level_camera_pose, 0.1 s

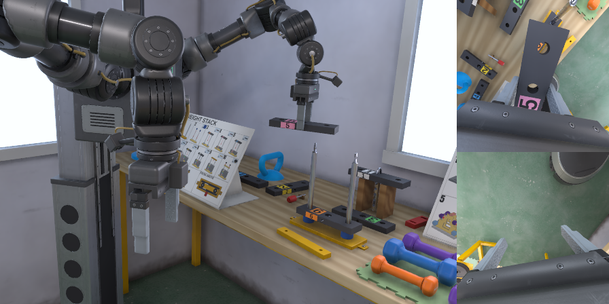R -103 293 627, 0 100 0, 24 0 97, 110. L 234 225 1246, -1 100 0, -45 0 -89, 56. Base. Camera 1308, 1 25 97, 100 -3 0
R474573407500600500524500597110 L559556562499600500455500411056 B500500500

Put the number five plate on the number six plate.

L568556555500600500441500419046
